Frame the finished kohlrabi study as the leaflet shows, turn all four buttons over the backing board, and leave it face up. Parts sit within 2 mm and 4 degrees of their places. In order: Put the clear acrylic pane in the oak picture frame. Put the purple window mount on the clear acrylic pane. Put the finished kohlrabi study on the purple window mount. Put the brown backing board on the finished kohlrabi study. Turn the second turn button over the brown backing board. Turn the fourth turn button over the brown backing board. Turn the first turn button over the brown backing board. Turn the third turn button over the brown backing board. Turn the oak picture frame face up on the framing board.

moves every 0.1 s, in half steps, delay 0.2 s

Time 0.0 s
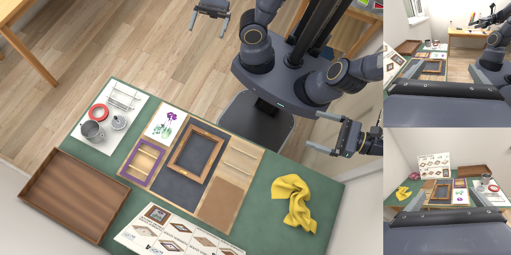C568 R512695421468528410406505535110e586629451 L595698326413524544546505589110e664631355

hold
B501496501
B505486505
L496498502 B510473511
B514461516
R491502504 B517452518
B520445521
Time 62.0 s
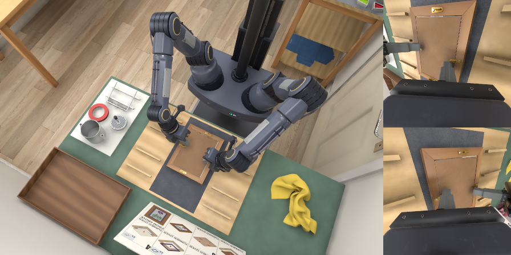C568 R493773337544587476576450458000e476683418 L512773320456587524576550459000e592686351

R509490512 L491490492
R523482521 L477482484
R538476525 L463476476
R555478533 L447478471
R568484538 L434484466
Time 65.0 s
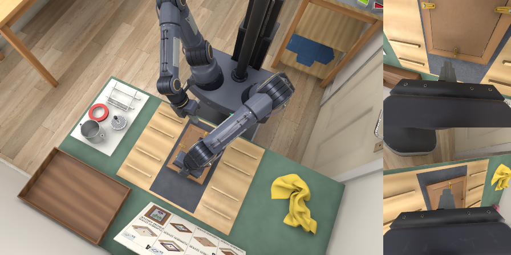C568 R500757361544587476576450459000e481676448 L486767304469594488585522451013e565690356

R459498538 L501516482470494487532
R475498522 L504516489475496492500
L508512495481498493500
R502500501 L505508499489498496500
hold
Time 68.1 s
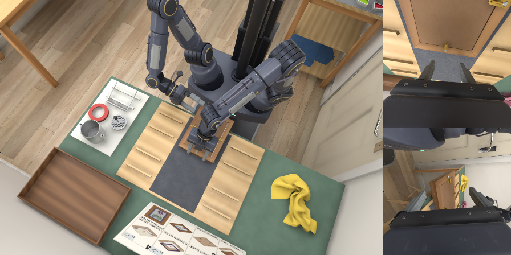C568 R507768379582537456533407482110e474679442 L507764323475592470591511459060e581675378

L596472487523484516540
L598480488525484517540
L600484488524484519540
L600488488524484519538
L598492488523484516500
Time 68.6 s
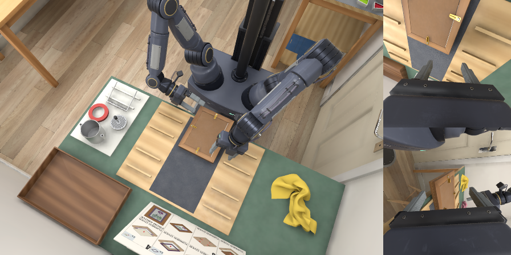C568 R507768379582538456533407482110e474679442 L532756320462592486591534478086e608675378

L593496488521486515500
L585496490520486514500
L572498492518488513500
L554498495513492510500
L530498497507496504500
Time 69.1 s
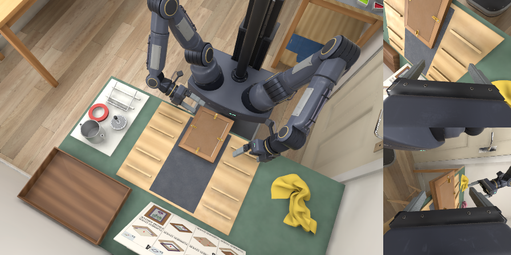C568 R507768379582538456533407482110e474679442 L556755317450587497587550498110e620676382

hold
hold
hold
hold
R512502496
R525504489
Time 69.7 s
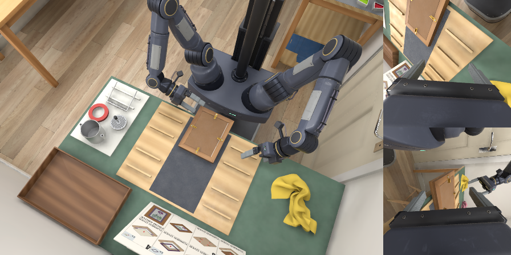C568 R507768379582538456533407482110e474679442 L559755316448586499586552501110e621676383

R532506486
R532506486500502500500
R528506489
R522504490
R512494496
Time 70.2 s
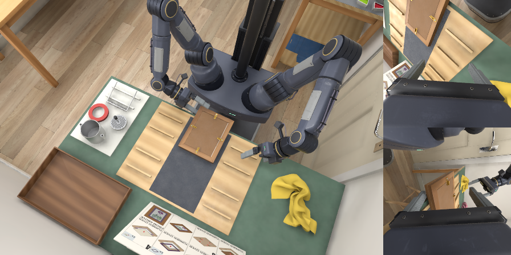C568 R514770376581538456533407482110e474679438 L559755316449586499586551501110e621676383

R504484500
R501472503
R499466502
R500476500
hold
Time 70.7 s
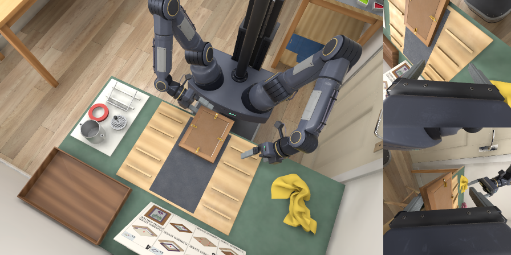C568 R516766374581538456533407482110e476678443 L559755316448586499586552501110e621676383

hold
R501500503498500499460
R501498503498500499460
R501498503500500500460
hold
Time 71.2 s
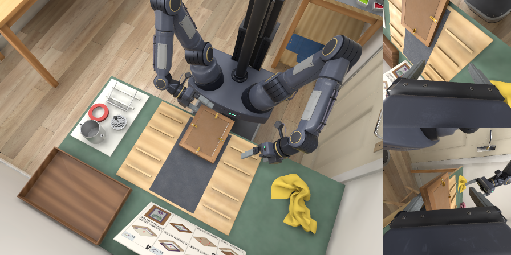C568 R516764374582537456533407482110e477678444 L559755316449586499586551501110e621676383

R502498501500500500460
R502498501500500500460
R501500503500500500460
R499500502500500500460
R500498500500500500460
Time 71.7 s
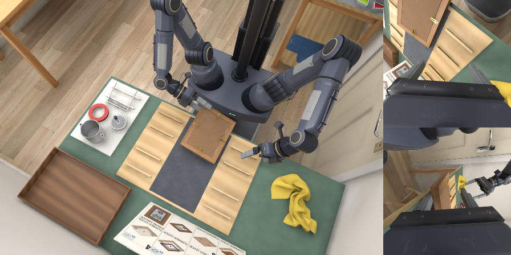C568 R516764374582537456533407482052e477678444 L559755316449586499586551501110e621676383

R502498501499500502470
hold
hold
hold
hold
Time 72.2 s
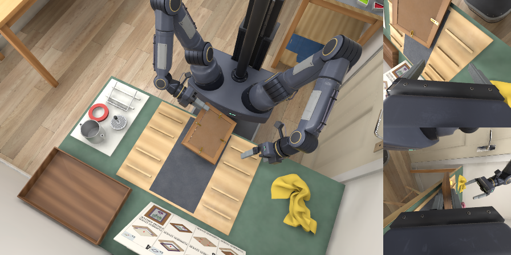C568 R516764374581537455532407482018e477678444 L559755316449586499586551501110e621676383

R498478499
R497456493
R494432487
R490416482500502496500
R486406477518510485500
R486404473540520475500
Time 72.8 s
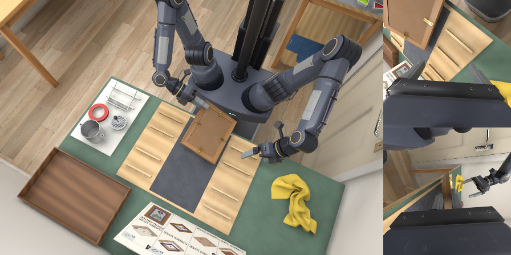C568 R515751372581539456533408479018e481676454 L559755316448586499586552501110e621676383

R482404468554528467500
R481406465559532463500
R480412460560532461500
R477414453563532461500
R472422446563532461500
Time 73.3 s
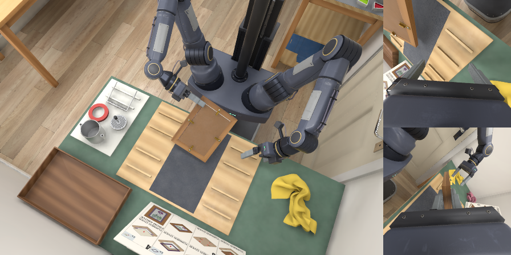C568 R509727362581539457497428431018e483676458 L559755316449586499586552501110e621676383

R468428441562534462500
R463440434562534462500
R459452429562532462500
R456476422562532462500e490508415
R455496420564534463500
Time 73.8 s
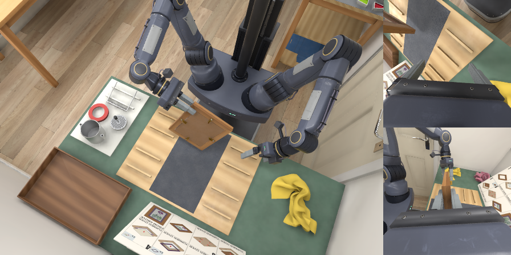C568 R500710345582538457457489410018e479677443 L559755316449586499586552501110e621676383

R460522423565534462500
R462546431565534462500
R468568444565532462500
R473578456566532463500
R480586467566532463500
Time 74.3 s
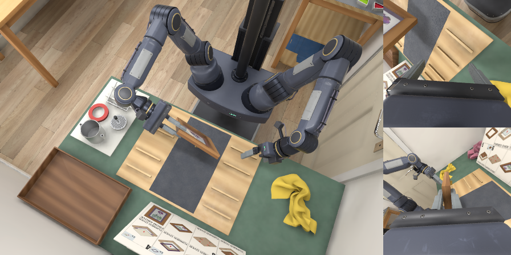C568 R489719326581537455442556441018e476682421 L559755316448586499586552501110e621676383

R486590477566532463500
R490594485566530463500
R493590491563528465500
R498586496549522473500
R500570500525512485500
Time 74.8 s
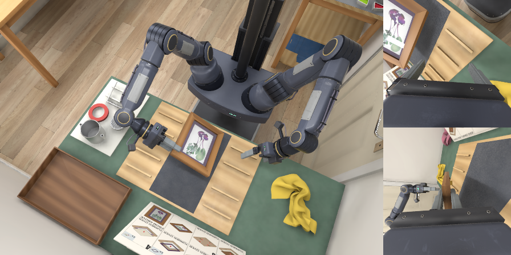C568 R485744319581537455460592504018e473690408 L559755316448586499586552501110e621676383

R501554505511504493500
R501540505
R502520504
hold
R501496503
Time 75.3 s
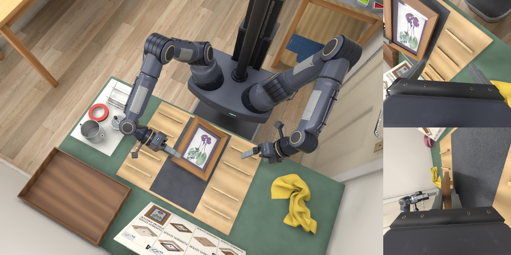C568 R485758319581538455466592517018e471694403 L559755316448586499586552501110e621676383

R501496503502500497500
hold
R501496503500500496500
hold
R501500503
R501510503e503506488
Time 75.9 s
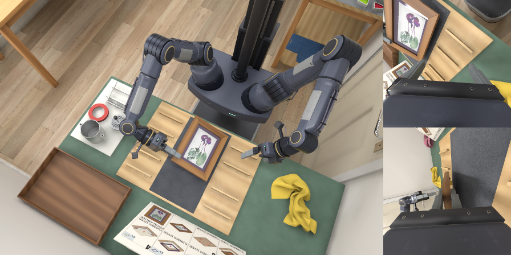C568 R485758319581537455467593517018e470694403 L559755316448586499586552501110e621676383

R501520503500500496500e500510484
R501520503e496512488
R499514502501500498540e494510494
R501508503500500500540
R501500503501500498540
